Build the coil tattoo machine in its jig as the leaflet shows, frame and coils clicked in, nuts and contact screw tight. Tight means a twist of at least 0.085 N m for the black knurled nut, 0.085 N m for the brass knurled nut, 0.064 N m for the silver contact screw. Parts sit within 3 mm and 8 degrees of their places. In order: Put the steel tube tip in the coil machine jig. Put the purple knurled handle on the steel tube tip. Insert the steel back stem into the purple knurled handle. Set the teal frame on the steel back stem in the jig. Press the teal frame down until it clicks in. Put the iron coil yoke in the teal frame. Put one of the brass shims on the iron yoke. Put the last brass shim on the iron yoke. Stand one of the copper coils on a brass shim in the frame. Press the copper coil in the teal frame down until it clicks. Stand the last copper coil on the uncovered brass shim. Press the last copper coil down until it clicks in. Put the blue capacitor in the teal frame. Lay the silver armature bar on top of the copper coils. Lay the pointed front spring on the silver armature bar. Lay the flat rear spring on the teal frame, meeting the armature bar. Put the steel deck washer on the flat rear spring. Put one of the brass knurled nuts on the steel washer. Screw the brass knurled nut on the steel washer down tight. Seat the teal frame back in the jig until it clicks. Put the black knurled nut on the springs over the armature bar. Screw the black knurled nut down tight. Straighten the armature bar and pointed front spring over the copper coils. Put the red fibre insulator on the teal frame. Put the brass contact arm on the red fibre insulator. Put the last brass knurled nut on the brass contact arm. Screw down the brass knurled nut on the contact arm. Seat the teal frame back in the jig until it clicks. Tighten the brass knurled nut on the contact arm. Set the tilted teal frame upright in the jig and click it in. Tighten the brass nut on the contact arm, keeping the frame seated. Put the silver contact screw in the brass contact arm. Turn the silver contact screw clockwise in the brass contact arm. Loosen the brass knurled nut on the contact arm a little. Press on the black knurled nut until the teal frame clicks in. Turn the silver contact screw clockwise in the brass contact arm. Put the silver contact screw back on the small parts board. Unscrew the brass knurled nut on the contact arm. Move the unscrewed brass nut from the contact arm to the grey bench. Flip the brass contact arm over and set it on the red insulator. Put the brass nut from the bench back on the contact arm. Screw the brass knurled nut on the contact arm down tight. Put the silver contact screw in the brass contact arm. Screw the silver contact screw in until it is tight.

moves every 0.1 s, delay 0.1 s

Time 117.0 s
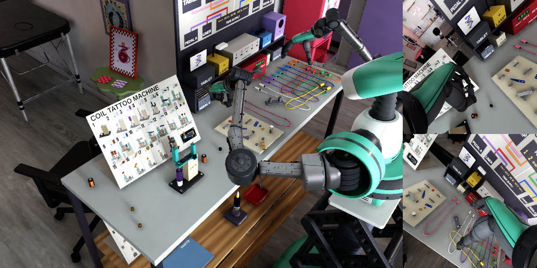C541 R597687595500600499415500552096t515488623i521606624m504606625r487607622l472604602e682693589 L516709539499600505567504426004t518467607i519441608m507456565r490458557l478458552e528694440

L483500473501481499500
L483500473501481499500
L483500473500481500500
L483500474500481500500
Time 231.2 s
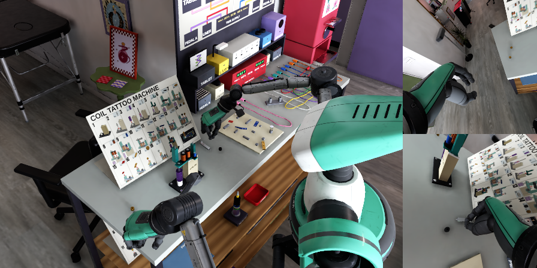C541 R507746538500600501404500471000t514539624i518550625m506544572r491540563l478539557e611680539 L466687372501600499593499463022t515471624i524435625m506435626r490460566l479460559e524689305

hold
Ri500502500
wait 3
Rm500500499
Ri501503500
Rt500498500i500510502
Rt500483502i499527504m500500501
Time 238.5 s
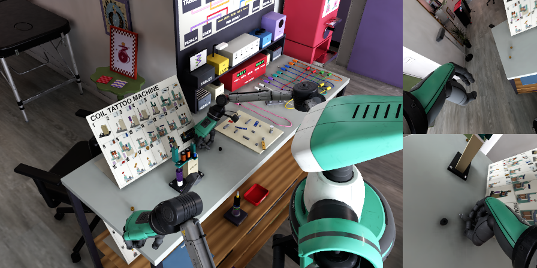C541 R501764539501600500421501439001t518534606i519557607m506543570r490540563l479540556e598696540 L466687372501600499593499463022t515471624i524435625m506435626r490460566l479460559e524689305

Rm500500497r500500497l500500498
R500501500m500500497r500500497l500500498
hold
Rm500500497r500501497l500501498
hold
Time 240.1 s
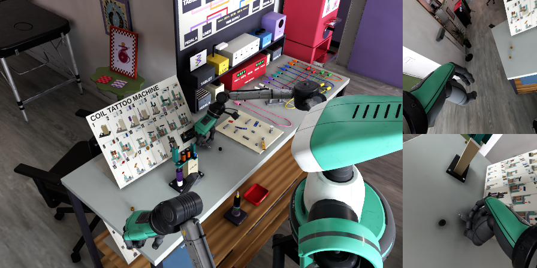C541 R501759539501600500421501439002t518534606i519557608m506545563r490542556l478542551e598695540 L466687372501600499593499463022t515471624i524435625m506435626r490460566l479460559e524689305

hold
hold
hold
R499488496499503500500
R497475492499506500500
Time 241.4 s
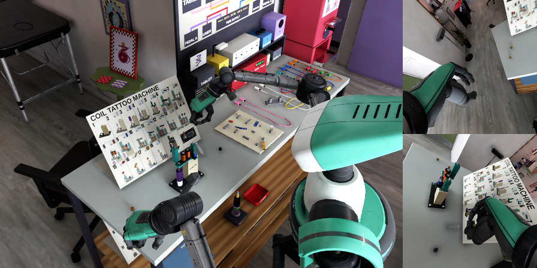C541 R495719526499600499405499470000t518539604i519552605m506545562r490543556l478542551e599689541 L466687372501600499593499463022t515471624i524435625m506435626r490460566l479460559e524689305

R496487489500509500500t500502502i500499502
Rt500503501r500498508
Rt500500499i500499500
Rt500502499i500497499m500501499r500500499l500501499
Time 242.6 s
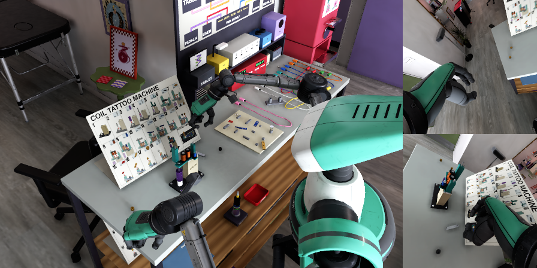C541 R498727526500600499408499460009t517530608i518564608m507543574r490540566l478539559e602687540 L466687372501600499593499463022t515471624i524435625m506435626r490460566l479460559e524689305

R510539511500482499500t500500499
R509535510500484500500
R508529508500487500500
R505517505500492500500
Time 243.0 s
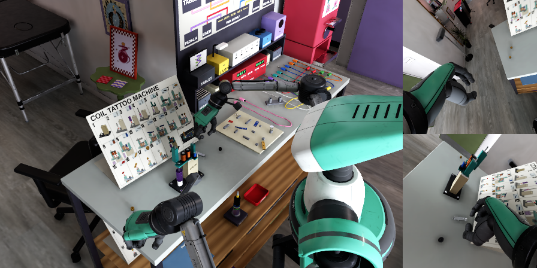C541 R502744531500600500422500438009t517530606i518565608m507543574r490540566l478539559e602690540 L466687372501600499593499463022t515471624i524435625m506435626r490460566l479460559e524689305

R502507502
hold
hold
hold
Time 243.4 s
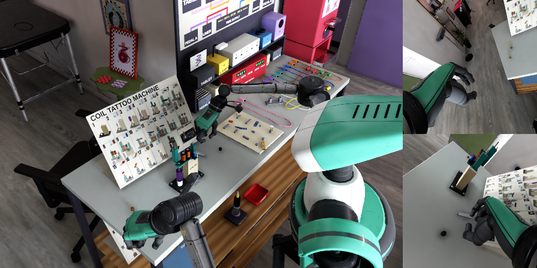C541 R503748532500600499425500434009t517530606i518565608m507543574r490540566l478539559e601691540 L466687372501600499593499463022t515471624i524435625m506435626r490460566l479460559e524689305

B498498503
B494492513
B487482528
B481474541
B476467550
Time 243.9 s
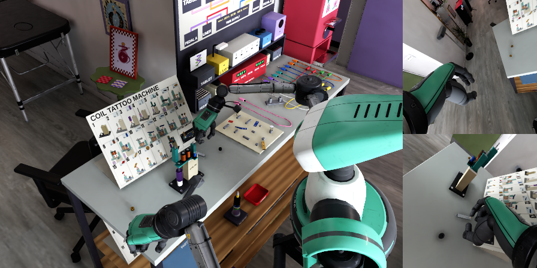C541 R501748530501600500427500431009t517530606i518565608m507543574r490540566l478539559e599691543 L470688369501600499594498466022t515471624i524435625m506435626r490460566l479460559e531689306

B475464555
B474464556
B477468552
B481473543
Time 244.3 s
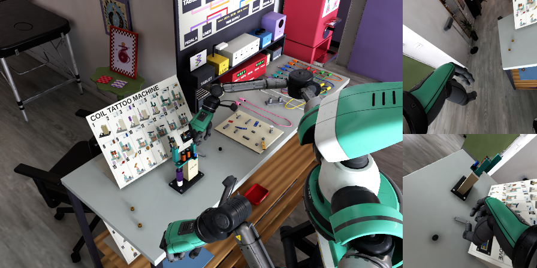C541 R498747528500600499438500422009t517530606i518565608m507543574r490540566l478539559e592691554 L491687365501600499598499481022t515471624i524435625m506435626r490460566l479460559e559689309

B487481530
B492491514
hold
hold
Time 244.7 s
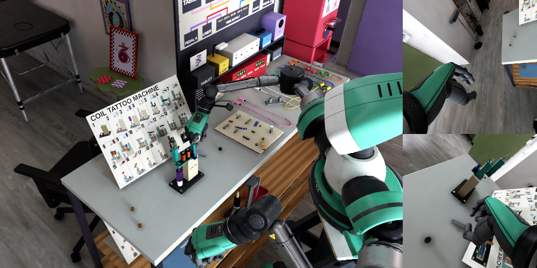C541 R495748526501600499445500416009t517530606i518565608m507543574r490540566l478539559e587691560 L503687363501600499599499489022t515471624i524435625m506435626r490460566l479460559e576689313

hold
hold
hold
hold
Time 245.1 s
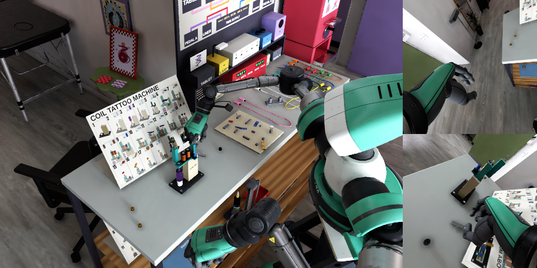C541 R495748525501600500445500416009t517530606i518565608m507543574r490540566l478539559e587691560 L502688362501600499599499489022t515471624i524435625m506435626r490460566l479460559e576689313

hold
hold
hold
hold
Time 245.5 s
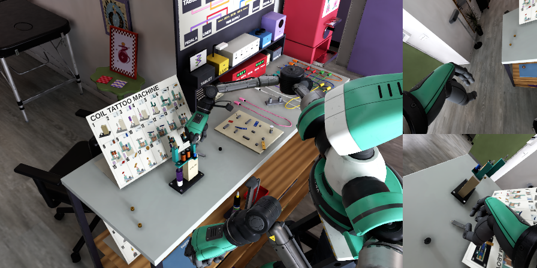C541 R495748526501600500445500416009t517530606i518565608m507543574r490540566l478539559e587691560 L502687362501600499599499489022t515471624i524435625m506435626r490460566l479460559e576689313

R500508501
R500516501
R501522501
R500520500
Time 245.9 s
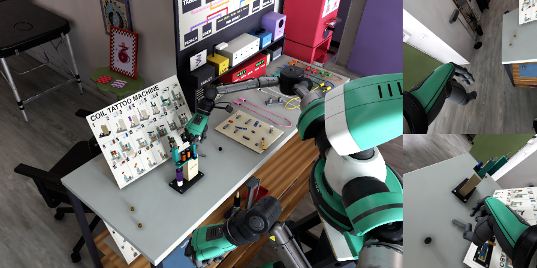C541 R495752526501600500445500416009t517530606i518565608m507543574r490540566l478539559e587692560 L502687362501600499599499489022t515471624i524435625m506435626r490460566l479460559e576689313

R500513500500499500500
hold
hold
hold
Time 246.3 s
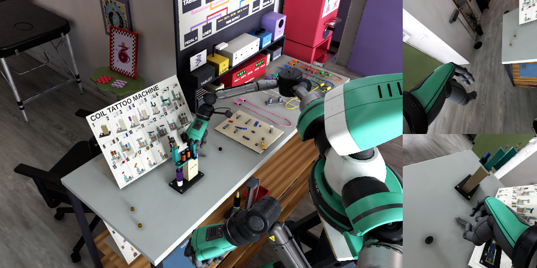C541 R495756526501600499446500416009t517530606i518565608m507543574r490540566l478539559e586693560 L502687362501600499599499489022t515471624i524435625m506435626r490460566l479460559e576689313

R501508500501501500500
R501516500
R502519500
R500515501
R500509500
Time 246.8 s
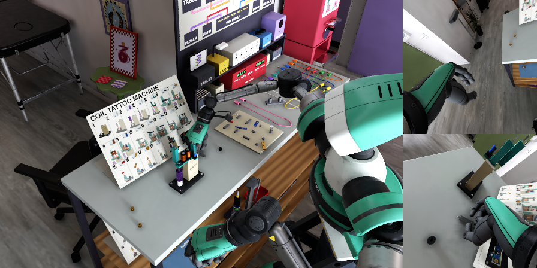C541 R495761526501600500445501416009t517530606i518565608m507543574r490540566l478539559e586694560 L502687362501600499599499489022t515471624i524435625m506435626r490460566l479460559e576689313

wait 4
R501501500
hold
hold
Ri499500501
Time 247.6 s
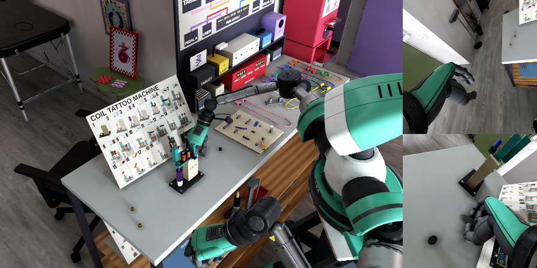C541 R495763526501600500445501416009t517530606i518564607m507543574r490540566l478539559e586695560 L502687362501600499599499489022t515471624i524435625m506435626r490460566l479460559e576689313

Rt500503500i500498501
Rt500505500i500496501
Ri501495500
R500501501i501495500
Ri501495500
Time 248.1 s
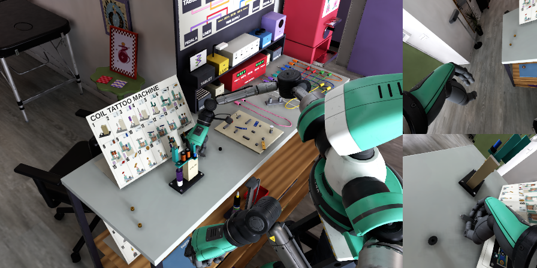C541 R495763526501600500445501416003t517534606i518560608m507543574r490540566l478539559e586695560 L502687362501600499599499489022t515471624i524435625m506435626r490460566l479460559e576689313

Rt500501500i500498500
Rt500499499
Rt500501498i500498498m500500497r500500497l501500498
hold
Rt501503499i501497499m500500497r500500497l501500497
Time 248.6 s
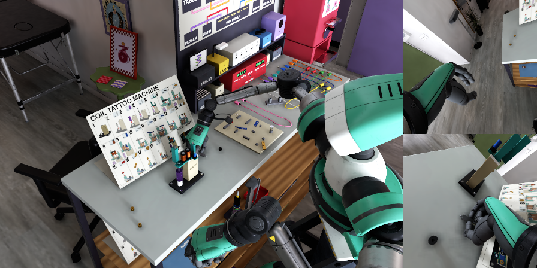C541 R495763526501600500445501416002t517534606i518558607m507544573r490540565l478539559e585695560 L502687362501600499599499489022t515471624i524435625m506435626r490460566l479460559e576689313

Rm500500497r500500497
Rm500500497r500500497l500500498
Rt500503499i500496499m500500497r500500497l500500498
Rm500500497r500500497l500500498
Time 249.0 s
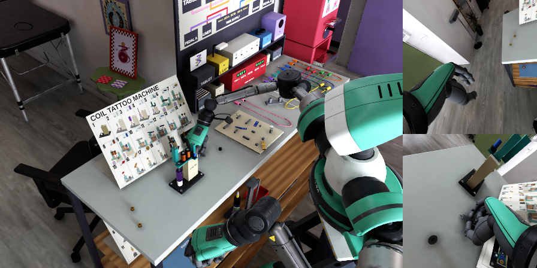C541 R495763526501600500445501416001t518534606i519558607m507544568r490540561l479540555e585695560 L502687362501600499599499489022t515471624i524435625m506435626r490460566l479460559e576689313

Rm500500497r500501498l500501498
Rm500501498r500501498
R500500500
R500498500
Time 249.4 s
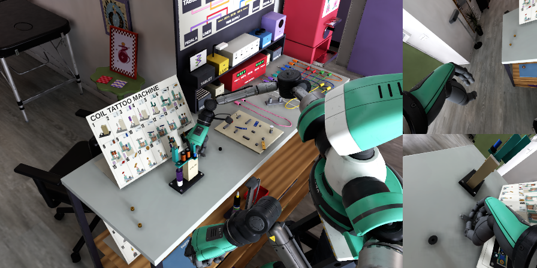C541 R495763526501600500445501416002t518534606i518557607m507544565r490541558l479540553e585695560 L502687362501600499599499489022t515471624i524435625m506435626r490460566l479460559e576689313

R500496500m500500499r500501499l500501499
R500494500
R500494500
hold
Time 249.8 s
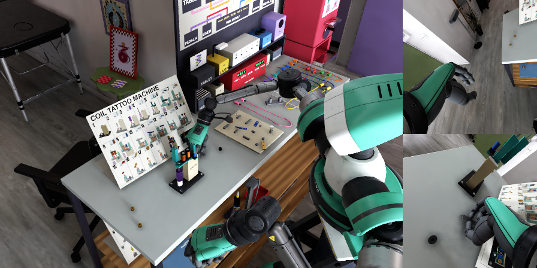C541 R495762526501600500445501416002t518534606i518557608m507544564r490542557l478541552e586694560 L502687362501600499599499489022t515471624i524435625m506435626r490460566l479460559e576689313

hold
hold
R500494500
R500489500
R500485500
